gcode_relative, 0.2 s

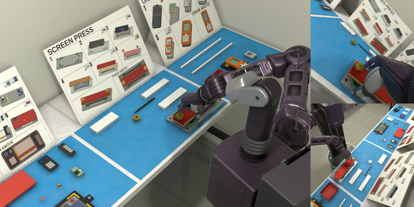R 458 -154 54, 0 0 -100, 98 22 0, 37, tips 12 6 104, 12 77 105, 5 36 62, -8 34 56, -17 33 50. Base. Camera -380 608 1105, 61 -44 -66, -59 -81 0

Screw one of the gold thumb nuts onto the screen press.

G91 G1 X-14.2 Y3.7 Z0.3 A0.0 B0.0 C0.0 S34.7
M100 (index) -0.5 -1.9 -0.4
